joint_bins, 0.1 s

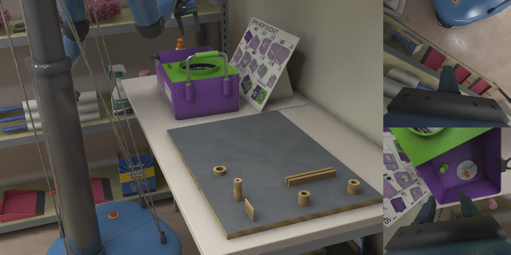R joints -35 20 99 -8 -107 -22, 504 42 1054, 23 -1 -97, -79 59 -19, 56. L joints 92 -8 60 0 -52 0, 73 431 671, 0 0 -100, -100 -3 0, 0. Torso joints 820. Base. Camera -608 -1446 1487, 53 73 -43, 79 -61 -6

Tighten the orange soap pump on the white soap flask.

126 135 114 131 130 119 153 128 128 128 128 128 128 0 128 128 128 128
